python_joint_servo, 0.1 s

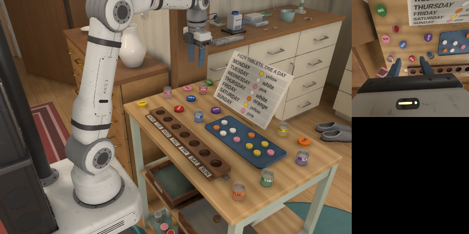R joints -16 15 86 0 79 16, 551 143 193, 0 0 -100, 0 -100 0, 51. Torso joints 319. Base. Camera -87 -713 627, 45 71 -54, 84 -54 -2
arm.servo_j([-0.284, 0.264, 1.504, -0.002, 1.374, 0.282])
arm.gripper.move(0.051)
torso.move(0.319)
base.move(0.000, 0.000, 0.000)

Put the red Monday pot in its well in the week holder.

arm.servo_j([-0.304, 0.367, 1.461, 0.000, 1.308, 0.301])
